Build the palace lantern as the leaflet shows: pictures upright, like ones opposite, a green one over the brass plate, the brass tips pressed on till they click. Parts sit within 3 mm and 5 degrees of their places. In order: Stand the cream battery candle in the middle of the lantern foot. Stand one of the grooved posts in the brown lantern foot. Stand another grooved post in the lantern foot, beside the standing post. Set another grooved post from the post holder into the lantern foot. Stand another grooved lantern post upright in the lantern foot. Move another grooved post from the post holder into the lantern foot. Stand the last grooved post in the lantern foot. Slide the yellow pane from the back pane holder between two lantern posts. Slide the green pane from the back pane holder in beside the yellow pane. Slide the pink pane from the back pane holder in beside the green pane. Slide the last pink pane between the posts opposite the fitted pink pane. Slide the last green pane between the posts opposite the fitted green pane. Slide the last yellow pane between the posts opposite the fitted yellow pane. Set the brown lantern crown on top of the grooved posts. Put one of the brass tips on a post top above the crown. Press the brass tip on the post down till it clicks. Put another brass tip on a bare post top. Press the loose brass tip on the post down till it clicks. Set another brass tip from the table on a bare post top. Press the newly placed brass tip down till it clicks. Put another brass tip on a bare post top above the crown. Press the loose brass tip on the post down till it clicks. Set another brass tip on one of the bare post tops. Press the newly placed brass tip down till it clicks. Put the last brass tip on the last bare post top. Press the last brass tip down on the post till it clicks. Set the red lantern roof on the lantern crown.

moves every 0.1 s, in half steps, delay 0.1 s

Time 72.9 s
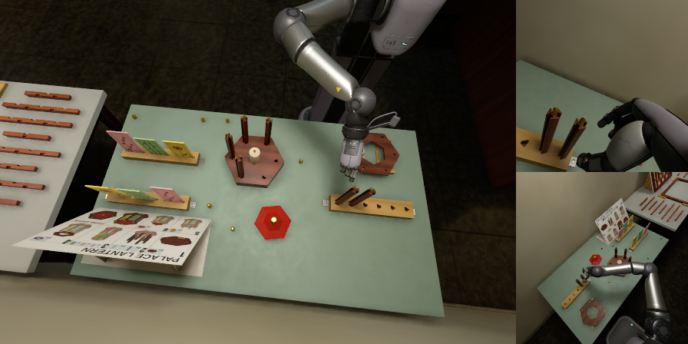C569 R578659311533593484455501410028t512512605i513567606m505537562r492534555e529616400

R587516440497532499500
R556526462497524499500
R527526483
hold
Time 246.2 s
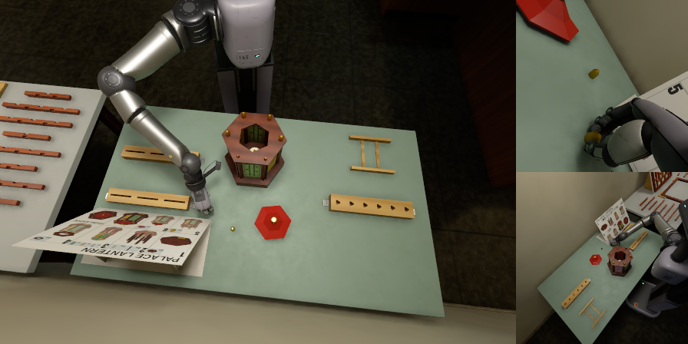C569 R459712300500600500524500403009t513528604i520549605m505548605r491534552e405630367

R504416502499508498500
R508390505497514499500t501511497i499494498r500500498
R513372509497516499500r500501498
R526362514497518499500t501511496r500501498
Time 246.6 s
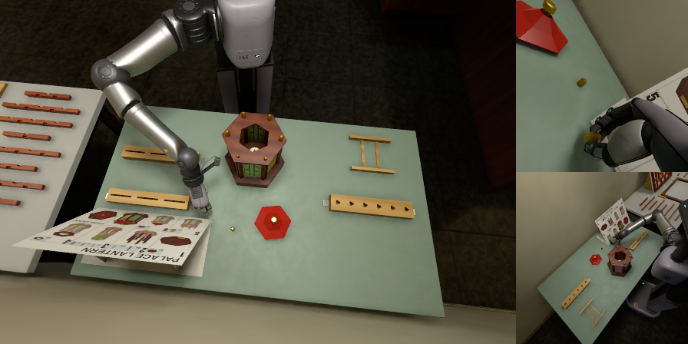C569 R459699300500600499520499402009t513528604i520549605m505548605r491534550e402624370

R540360522497518499500m499494497r500501498
R558368532498516501500t501512496i499493498e506466494
R575378540498512501500r500501499e519468481
R590394549t501513496m500494497r500501499e531464471
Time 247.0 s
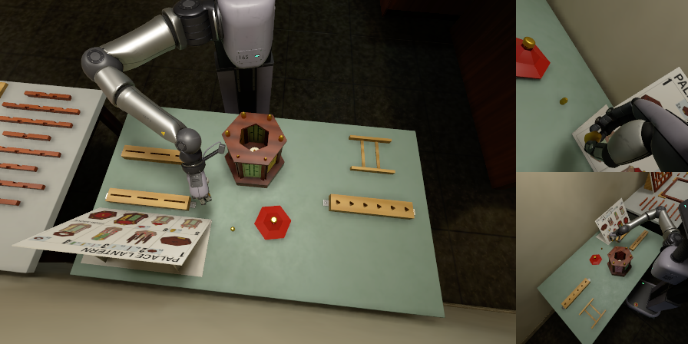C569 R465678304500600497510497401008t513528604i520549605m505548605r491535548e402618370

R604410555500504500500i498492497e544460460
R614426560e559460451
R621438563e572460445
R625446565t501511497i499494498m500495498e582460443
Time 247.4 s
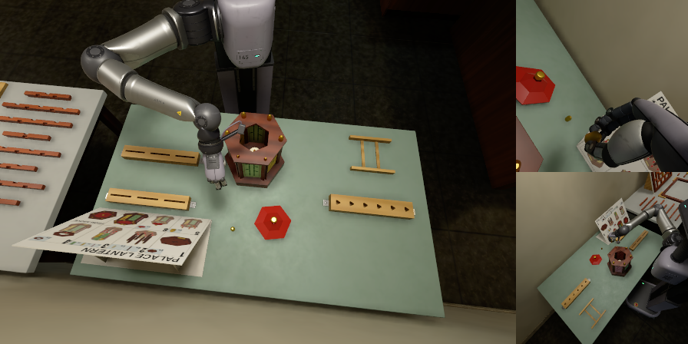C569 R481664312500600497508497400008t513528604i520549605m505548605r491536547e410612363

R626452567t501513496m500494498e592462444
R623454564i499493497e600462448
R613462558m500494497e598468457
R585486543
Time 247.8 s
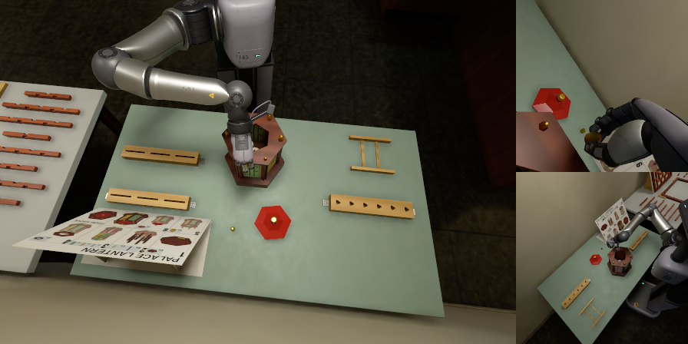C569 R500656322500600497508497400008t512528604i520549605m505548605r491536547e425606355

R553510528
R524520515
Rt500509497i499495498m500496498
hold
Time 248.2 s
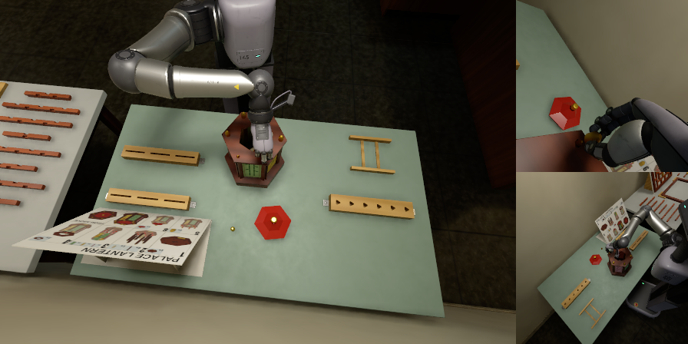C569 R509657326500600497508497400008t512528604i520549605m505548605r491536547e431606352

hold
Rt501510497
hold
hold
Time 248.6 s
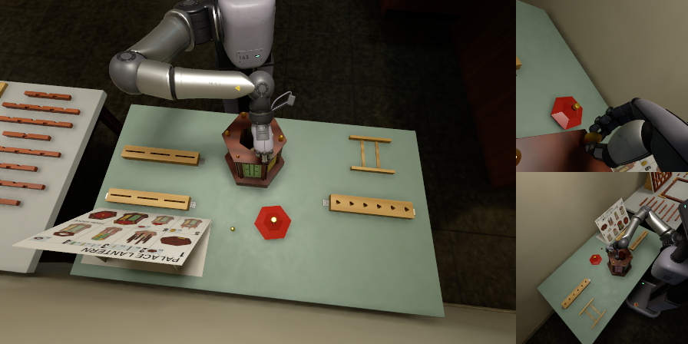C569 R509658326500600497508497400008t512528604i520548605m505548605r491536547e431606352

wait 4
R503502501500500504500
R502506499503500508500
R502512499505500511500
R502516499505500511500
R503518501
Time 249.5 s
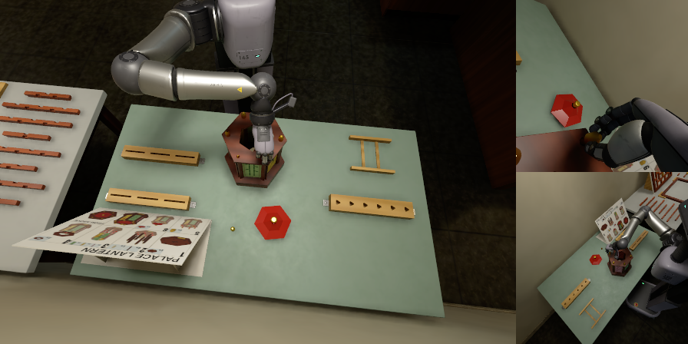C569 R509659326496600499508499400008t512528604i520548605m505548605r491536547e433606352

R503520501
R503516501
hold
hold
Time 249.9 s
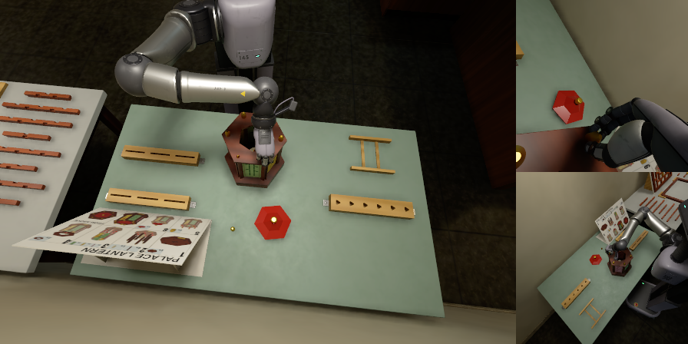C569 R509662326494600499508500400008t512528604i520548605m505548605r491536547e434606351

hold
R501500502t502508498i499497499m500497499
R501496502t501503500i500499500m500499500
R501484502500500493500t500499500i500501500m500501500
R501474502501500487500t500498500i500502500m500502500
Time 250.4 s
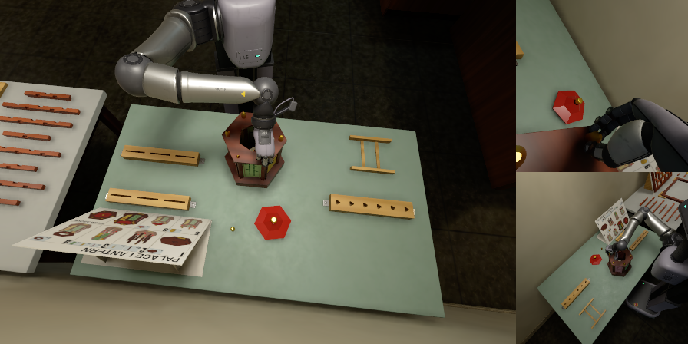C569 R509661326494600500508500400010t512526605i521549605m505549606r491536547e434606351

R501474502501500487500t500497500i500503500m500503500
hold
hold
Rt500501500m500503500r500499503
